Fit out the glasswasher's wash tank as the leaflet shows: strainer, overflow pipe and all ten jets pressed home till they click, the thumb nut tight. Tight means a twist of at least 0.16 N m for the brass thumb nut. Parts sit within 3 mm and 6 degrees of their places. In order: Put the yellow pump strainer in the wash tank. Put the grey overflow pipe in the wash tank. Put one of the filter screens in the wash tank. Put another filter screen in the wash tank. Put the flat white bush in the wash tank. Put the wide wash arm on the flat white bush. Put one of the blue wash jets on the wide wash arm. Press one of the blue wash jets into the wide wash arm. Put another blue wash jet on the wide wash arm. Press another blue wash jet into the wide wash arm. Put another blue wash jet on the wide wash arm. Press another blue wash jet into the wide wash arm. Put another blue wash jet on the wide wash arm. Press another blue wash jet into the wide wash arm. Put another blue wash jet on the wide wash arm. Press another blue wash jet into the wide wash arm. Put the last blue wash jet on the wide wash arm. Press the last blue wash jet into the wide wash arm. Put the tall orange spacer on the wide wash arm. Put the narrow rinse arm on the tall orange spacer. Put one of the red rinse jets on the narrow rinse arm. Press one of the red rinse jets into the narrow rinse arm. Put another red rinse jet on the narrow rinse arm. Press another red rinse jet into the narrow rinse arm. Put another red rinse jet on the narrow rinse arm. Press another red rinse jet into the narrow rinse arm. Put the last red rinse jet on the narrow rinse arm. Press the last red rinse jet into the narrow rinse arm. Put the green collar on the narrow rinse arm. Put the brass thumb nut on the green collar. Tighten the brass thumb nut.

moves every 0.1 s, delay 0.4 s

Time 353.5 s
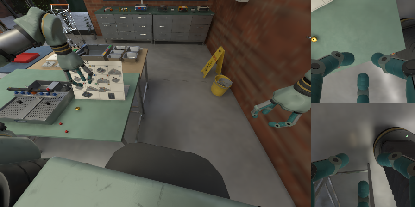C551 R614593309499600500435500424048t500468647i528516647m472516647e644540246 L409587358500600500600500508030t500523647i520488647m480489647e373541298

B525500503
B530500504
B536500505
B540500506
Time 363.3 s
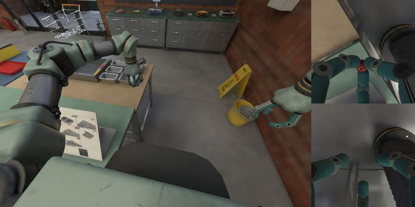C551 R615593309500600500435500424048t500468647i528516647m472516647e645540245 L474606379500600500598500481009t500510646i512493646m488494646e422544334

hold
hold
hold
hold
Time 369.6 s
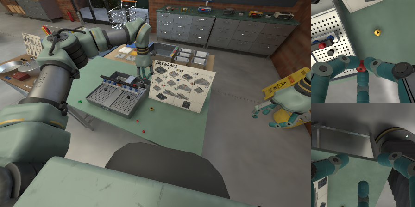C551 R615593309499600500434500424048t500468647i528516647m472516647e647540242 L486598380500600500598500481009t500510646i512492646m488493646e433540333

B519538506
Li482506490m516507491 B514527504
B508516503
hold
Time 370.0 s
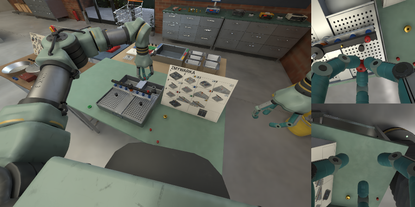C551 R615593308500600500435500424048t500468647i528516647m472516647e646540244 L486598379500600500598500481009t500510646i512494646m489491646e432540334

hold
Li482505490m515508491
hold
hold
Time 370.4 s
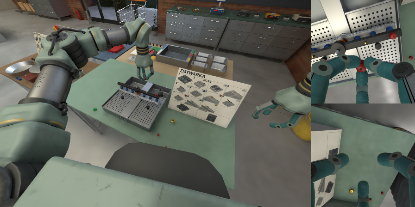C551 R615593308500600500435500424048t500468647i528516647m472516647e646540243 L487598379500600500598500481009t500510646i512494646m489491646e432539334

hold
hold
hold
hold
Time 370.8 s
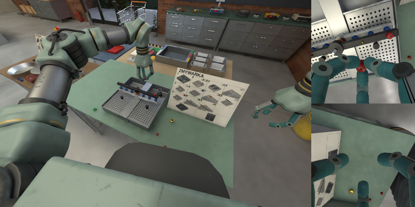C551 R615593309499600500434500424048t500468647i528516647m472516647e644540246 L486598380500600500598501481009t500510646i512493646m488492646e430540336

L500502497500504500500
L499508496500507500500
L499522496500512500500
L499533495500515500500
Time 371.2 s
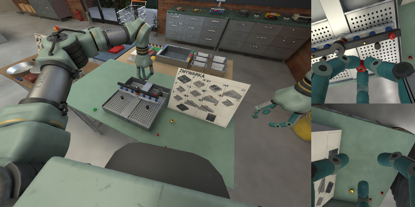C551 R615593309500600500435500424048t500468647i528516647m472516647e645540245 L486598380500600500598500481009t500510646i512493646m488492646e431540335

L500538495500516499500
L500537495500514499500
L500529496500511499500
L500522496501509500500
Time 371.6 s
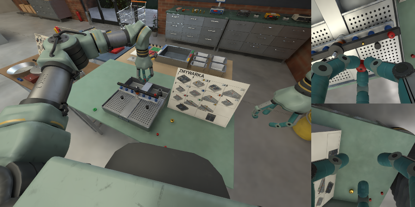C551 R615593309500600500435500424048t500468647i528516647m472516647e645540245 L486603379500600500596501472009t500510646i512493646m488492646e430542336

L499513497
Li482505490m516508490
hold
hold
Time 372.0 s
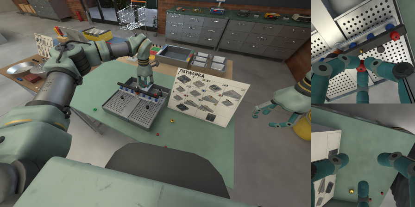C551 R615593309500600500435500424048t500468647i528516647m472516647e645540245 L486614378500600500591500458009t500510646i512493646m488492646e429548336

hold
L498504500
L498510501499500500500
L498516501
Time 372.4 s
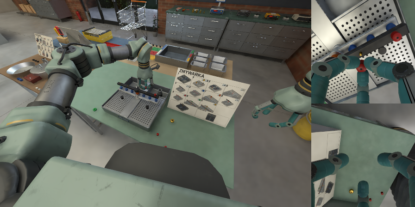C551 R615593309500600500434500424048t500468647i528516647m472516647e645540245 L486615378500600501590501457009t500510646i511492646m488493646e429549336

L498519501
L498518500i483508490m517505491
L498514499
L498510499
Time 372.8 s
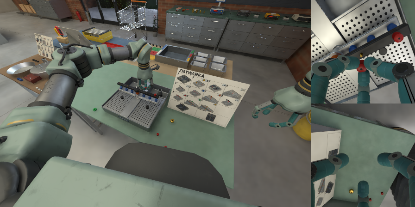C551 R615593309500600500434500424048t500468647i528516647m472516647e645540245 L486617379500600500590500457009t500510646i511492646m487494646e429551336

L499507498
hold
L499501499
hold
